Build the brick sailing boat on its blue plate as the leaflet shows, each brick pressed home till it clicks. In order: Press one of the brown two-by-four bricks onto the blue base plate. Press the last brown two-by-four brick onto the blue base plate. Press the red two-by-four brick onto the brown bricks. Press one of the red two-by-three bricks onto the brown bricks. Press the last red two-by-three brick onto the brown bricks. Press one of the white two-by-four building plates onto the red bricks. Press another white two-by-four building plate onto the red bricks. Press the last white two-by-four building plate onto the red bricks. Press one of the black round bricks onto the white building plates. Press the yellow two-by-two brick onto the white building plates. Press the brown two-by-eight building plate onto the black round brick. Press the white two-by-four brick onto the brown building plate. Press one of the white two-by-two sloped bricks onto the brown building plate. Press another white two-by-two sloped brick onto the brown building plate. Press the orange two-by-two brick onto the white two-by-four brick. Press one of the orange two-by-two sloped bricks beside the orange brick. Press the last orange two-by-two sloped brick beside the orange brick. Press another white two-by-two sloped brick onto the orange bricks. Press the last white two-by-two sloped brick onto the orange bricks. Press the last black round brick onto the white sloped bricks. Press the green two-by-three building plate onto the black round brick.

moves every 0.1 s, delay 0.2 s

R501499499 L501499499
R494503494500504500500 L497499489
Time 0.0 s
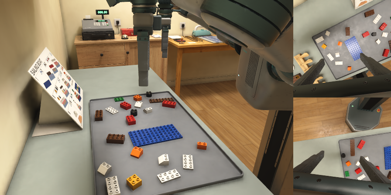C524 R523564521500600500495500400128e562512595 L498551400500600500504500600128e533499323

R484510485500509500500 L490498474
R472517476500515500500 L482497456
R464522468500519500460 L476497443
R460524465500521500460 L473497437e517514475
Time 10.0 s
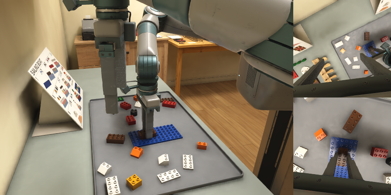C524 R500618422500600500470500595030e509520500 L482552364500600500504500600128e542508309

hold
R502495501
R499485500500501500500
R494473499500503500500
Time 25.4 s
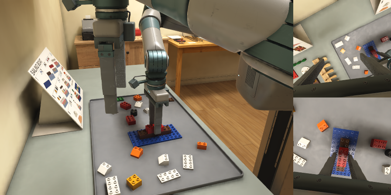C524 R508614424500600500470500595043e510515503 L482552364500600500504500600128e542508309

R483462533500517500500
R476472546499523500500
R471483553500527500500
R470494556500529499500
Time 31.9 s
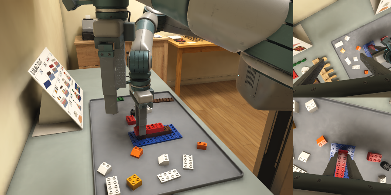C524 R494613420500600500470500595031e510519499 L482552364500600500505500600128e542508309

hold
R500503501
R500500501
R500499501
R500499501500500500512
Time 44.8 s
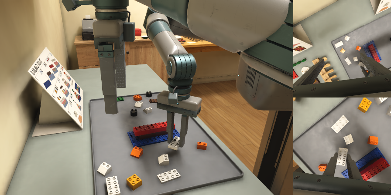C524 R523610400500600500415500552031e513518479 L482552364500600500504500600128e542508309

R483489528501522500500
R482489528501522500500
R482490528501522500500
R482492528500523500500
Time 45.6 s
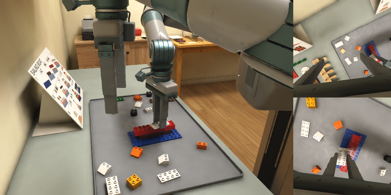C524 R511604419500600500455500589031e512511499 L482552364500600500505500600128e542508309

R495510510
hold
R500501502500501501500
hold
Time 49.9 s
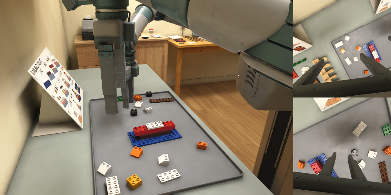C524 R479602453500600500534500594043e514509527 L482552364500600500504500600128e542508309

R462514540501525501500
R470517533501521500500
R479516523500515501500
R489511513500508501500
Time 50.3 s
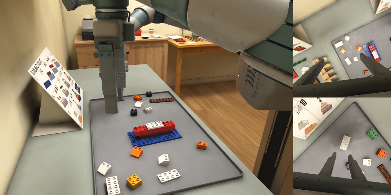C524 R465606469500600500563500578043e515513534 L482552364500600500505500600128e542508309

R496505506
hold
hold
R501513501
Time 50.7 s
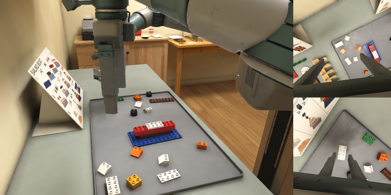C524 R459610475500600500573500569043e514517535 L482552364500600500505500600128e542508309

R501525501
R501531501
R500524500
R501513500
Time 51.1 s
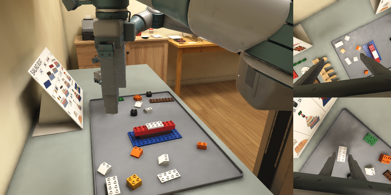C524 R459615475500600500573500569043e514519535 L482552364500600500504500600128e542508309

R501505501
hold
R501500501500500500460
R501499501500500500460
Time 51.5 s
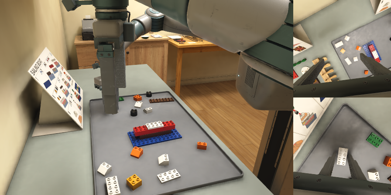C524 R459620475500600500573500569043e513523534 L482552364500600500505500600128e542508309

R501499501500500500469
hold
R502498499
R507493491500495500500
R513488481500489500500e499492489
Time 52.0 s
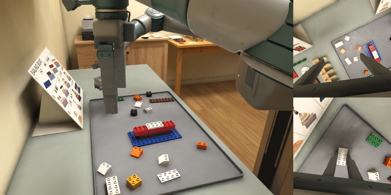C524 R459620475500600500573500569031e513523534 L482552364500600500504500600128e542508309

R519484471500483500500e499489485
R522484465500479500500e498490481
R524484463500478500500
R524485462499477500500
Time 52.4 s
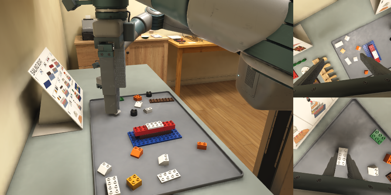C524 R464616466500600500560500580031e512519530 L482552364500600500505500600128e542508309

R525486462499477500500
R525486462499477500500
R525486461500477500500
R524487461500478500500
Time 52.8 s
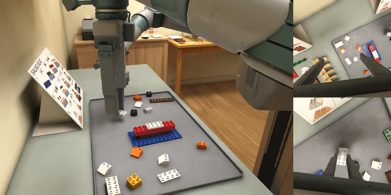C524 R471612454500600500539500592031e512517525 L482552364500600500505500600128e542508309

R524487461500478500500
R525488462500478500500
R525488462500477500500
R525490463500477499500
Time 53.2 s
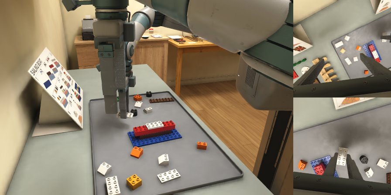C524 R479608440499600500513500599031e511515516 L482552364500600500504500600128e542508309

R524492462499477499500
R523495463499478500500
R520502469499482500500
R515508478500487500500
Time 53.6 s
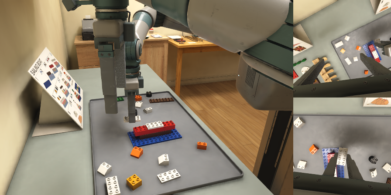C524 R487605427500600500485500599031e511514506 L482552364500600500505500600128e542508309

R509509488500492500500
hold
hold
hold
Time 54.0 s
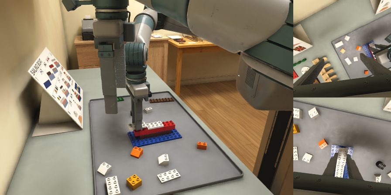C524 R491607419500600500470500595031e510516499 L482552364500600500505500600128e542508309

hold
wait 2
R503503503
R505506505
R505505504
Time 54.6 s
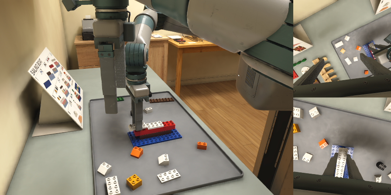C524 R491607419500600500470500595031e510516499 L482552364500600500505500600128e542508309

R504501501
R503501499
R503501497
R502501498
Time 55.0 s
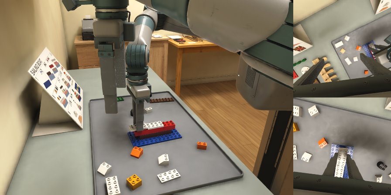C524 R492608419500600500470500595031e510517500 L482552364500600500504500600128e542508309

R501502500
R500506501
R500511502e499505498
R500512502e499506498
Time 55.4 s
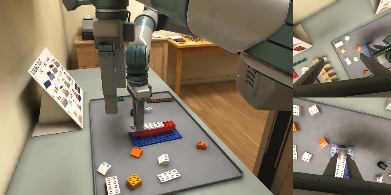C524 R492609419500600500469500595031e510517499 L482552364500600500505500600128e542508309

hold
hold
hold
R500504502 L508512503500497500500
R500500502500500500512 L516526504500494500500
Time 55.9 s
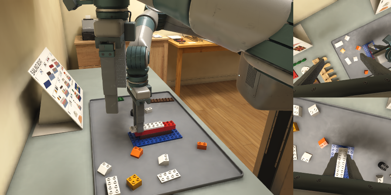C524 R492609419500600500470500595031e510517498 L482552364500600500504500600128e542508309

R500499501 L525541506500491500500
R501496502 L529548507500489500460e512518484
R503483507 L533551508500488500460
R506471515 L534552508500488500460
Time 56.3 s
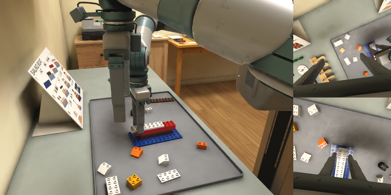C524 R492610419500600500470500595043e510517498 L486560365500600500499500600128e544512306

R508463529 L534553508500488500460
R512463543 L533553509501489500464
R514466553 L533553509501489499500
R516469557 L532553508501488499500
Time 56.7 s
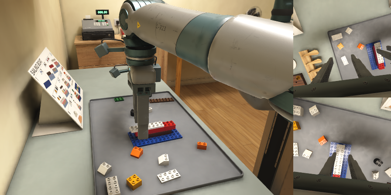C524 R494601425500600500469500595043e512509508 L498581367499600499483501598044e549521299

R516470558 L532552508500488500500e506521492
R516472559 L531550507500489500500e504519495
R516473559 L526541507500491500500e503516495
R516474560 L520531505501493500500e502513498
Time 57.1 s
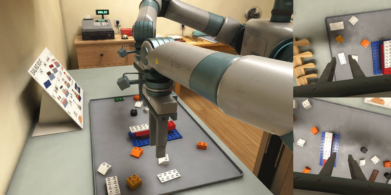C524 R499590444499600499470500595043e517502528 L509599370500600500469500595044e552528296

R517474560 L512518503
R517475561e529489556 L506508502500498500500
R517475560
R516476561 L501499501
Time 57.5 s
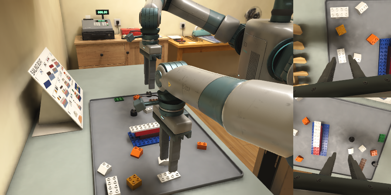C524 R504582462500600499470501595043e524498543 L515610371500600500462500592044e553531295

R516476560
R516477561
R517477561e541502550
R517478561e543504548
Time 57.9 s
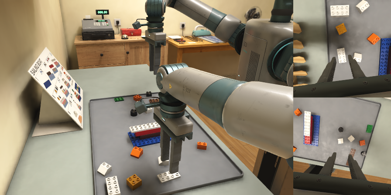C524 R510574482500600499469501595043e536496563 L516610371500600500461500592044e552532295

R517478561e544506545
R517478561
R517478561
R517479561501500500500
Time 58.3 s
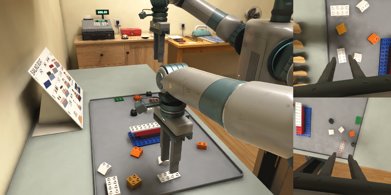C524 R516566503500600499469501595043e552497581 L516610371500600500461500592044e552532295

R517479561
R516480561e544518530
R516480560e543518527
R516482558e539519523
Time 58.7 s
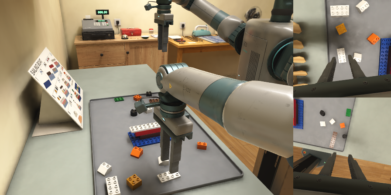C524 R522559524500600499469501595043e568503595 L516610371500600500461500592044e552531295

R514486549e531518518
R510491538e522514512
R506496523
hold
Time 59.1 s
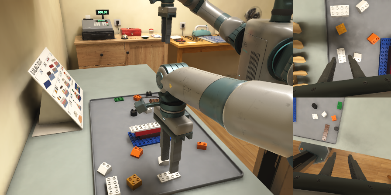C524 R527553544499600499469501595043e583510603 L516610371500600500461500592044e552531295

hold
hold
hold
hold
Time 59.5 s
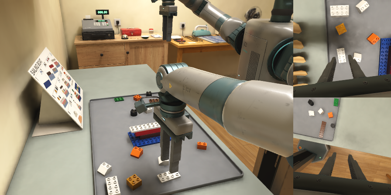C524 R529552549500600500469500595043e587512605 L516610371500600500461500592044e552532295

hold
R501499499 L501500499
hold
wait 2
L501513499
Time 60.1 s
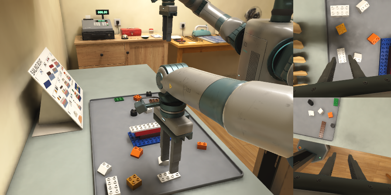C524 R529552549500600500469500595043e587512605 L516610371500600500461500592044e552532295

L501525498
L502530498
L501524499
L501514500
hold
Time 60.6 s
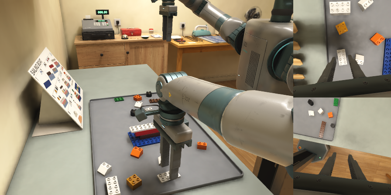C524 R529552549500600500469500595043e587512605 L516617371500600500461500592044e552535295

hold
L501499500500499500460
L501499500500499500460
L501499499500500500469
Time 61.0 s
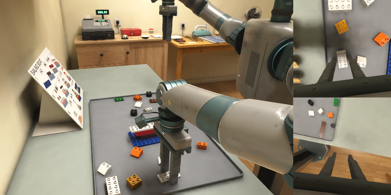C524 R529552549500600500469500595043e587512605 L516621371500600500461500592043e552536295

hold
L501497500
L501485505
L502471512
L503463527500501500500
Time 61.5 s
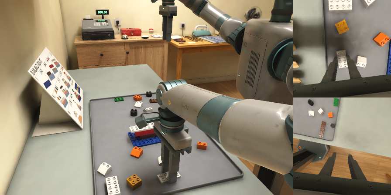C524 R529552549500600500469500595043e587512605 L516620370500600500461500592031e552536295

L506463541500502500500e467476526
L507469553e457476534
L508475559500503500500e452477543
R501499500 L508482562e450481550
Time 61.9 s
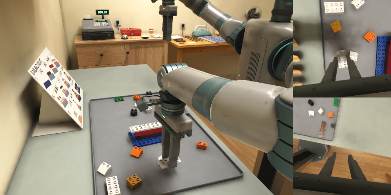C524 R529552549500600500469500595043e587512605 L517610378500600500462500592031e546531299

L509487564501503500500e451483554
L509492564501503500500e453487558
L509496564501503500500e456491561
L509501563501503499500e460494561
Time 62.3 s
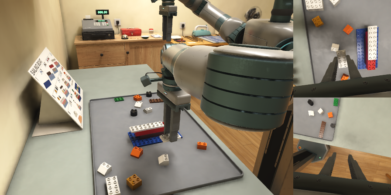C524 R529552549500600500469500595043e586512605 L520602402499600499465501594031e525522321

L508505560e465498561
L506511545501502500500e474505548
L504516529
L503513513
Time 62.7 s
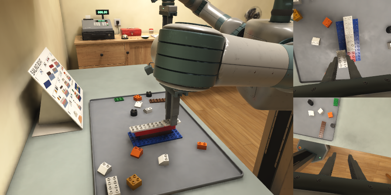C524 R529552550500600500469500595043e586512605 L523603423500600499468501595031e513520343

L502507504
hold
hold
hold
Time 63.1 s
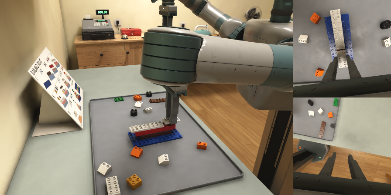C524 R529552549500600500469500595043e586512605 L524607429500600500469500595031e511523347

L499503497
L498506496
L498506496
L499502499
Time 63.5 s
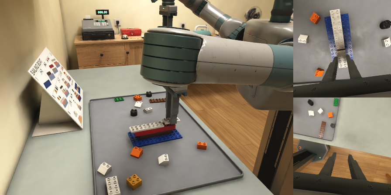C524 R529552550500600500469500595043e587512605 L523607429500600500469500595031e511523347

L499501501
L499501503
L500501502
L501502500
